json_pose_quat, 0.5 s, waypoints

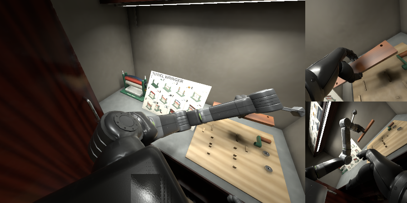R 198 -22 181, -28 96 6, 96 27 3, 96, tips 15 -12 123, 21 106 124, 4 106 125, -13 107 122, -28 104 102. L 609 191 194, 19 7 -98, -82 -53 -20, 44, tips 14 -17 124, 23 -76 126, 6 -76 125, -10 -42 56, -22 -42 51. Base. Head 63 41. Camera 29 75 589, 34 67 -66, 89 -45 0
{"right": {"position": [0.198, -0.022, 0.181], "rotation": [0.575, -0.403, -0.554, -0.448], "gripper": 0.096, "thumb": [0.015, -0.012, 0.123], "index": [0.021, 0.106, 0.124], "middle": [0.004, 0.106, 0.125], "ring": [-0.013, 0.107, 0.122], "little": [-0.028, 0.104, 0.102]}, "left": {"position": [0.609, 0.191, 0.194], "rotation": [0.076, -0.872, 0.478, -0.069], "gripper": 0.044, "thumb": [0.014, -0.017, 0.124], "index": [0.023, -0.076, 0.126], "middle": [0.006, -0.076, 0.125], "ring": [-0.010, -0.042, 0.056], "little": [-0.022, -0.042, 0.051]}, "base": [0.000, 0.000, 0.000], "head": [1.100, 0.720]}

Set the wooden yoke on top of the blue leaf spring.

{"right": {"rotation": [0.574, -0.403, -0.555, -0.448]}, "left": {"position": [0.600, 0.228, 0.308], "rotation": [0.153, -0.869, 0.452, -0.132], "gripper": 0.029, "thumb": [0.017, -0.052, 0.113], "index": [0.022, -0.057, 0.121], "middle": [0.005, -0.059, 0.120], "ring": [-0.011, -0.042, 0.056], "little": [-0.021, -0.042, 0.051]}}
